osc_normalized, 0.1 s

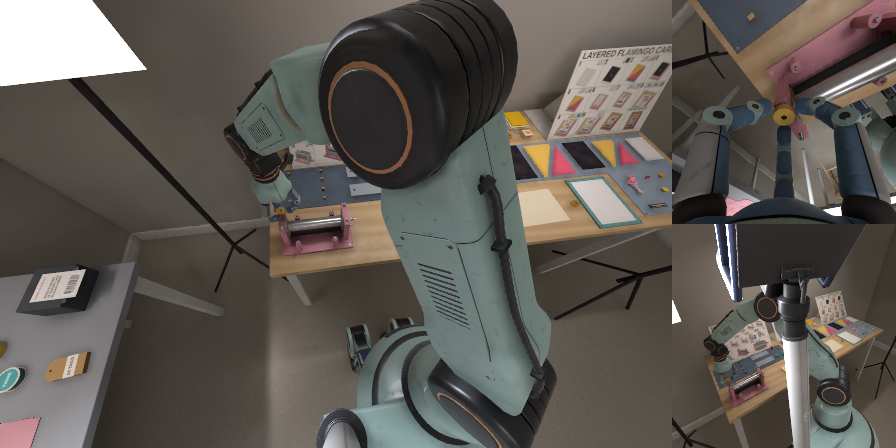R 403 307 135, -1 0 -100, -88 -48 1, 32, tips 0 -24 147, 20 12 147, -21 12 146. Base. Camera 37 201 694, 47 -7 -88, -14 -99 0

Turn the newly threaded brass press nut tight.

[0.000, 0.000, -0.007, 0.000, 0.000, 0.000, 0.55, 0.000, 0.000, 0.000, 0.000, 0.000, 0.000, 0.000, 0.000, 0.000, 0.000, 0.000, 0.000]
